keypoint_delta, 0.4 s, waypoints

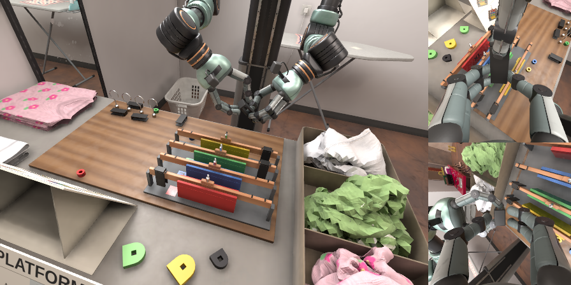R 92 302 527, 71 70 -6, -70 70 -11, 26, tips 0 -22 145, 12 21 147, -12 21 146. L 133 335 536, -69 71 -16, -22 0 98, 17, tips 0 17 145, 12 -18 146, -12 -16 146. Base. Camera 1397, 4 64 76, 100 -6 0

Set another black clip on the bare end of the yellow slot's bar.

R501503500491509499511490502t500505500i500494500m500491500 L499500500504500487497500515t500479491i500518493m500518493 B500500500
